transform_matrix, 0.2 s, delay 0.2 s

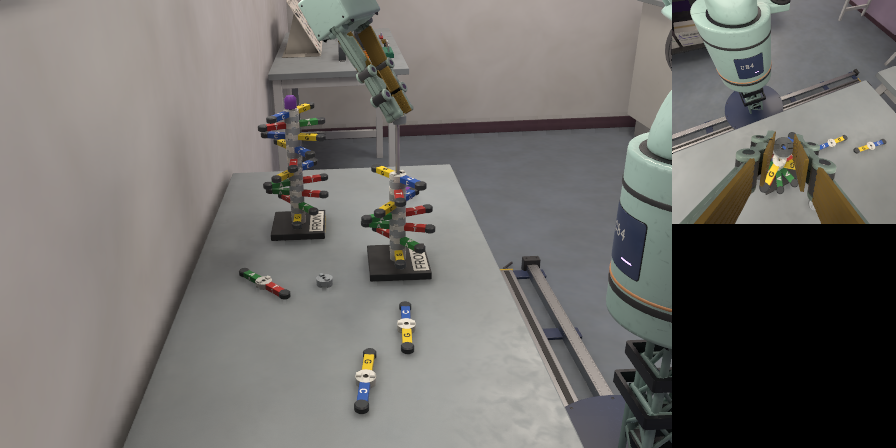R 568 -64 332, -46 29 -84, 54 84 0, 29. Camera 679 1141 645, 1 -91 -41, -100 1 -4
matrix: -0.707 0.536 -0.461 0.568 0.450 0.844 0.292 -0.064 0.545 -0.001 -0.838 0.332; gripper: 0.029

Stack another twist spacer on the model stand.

matrix: -0.708 0.536 -0.460 0.568 0.450 0.844 0.292 -0.064 0.544 0.000 -0.839 0.322; gripper: 0.020
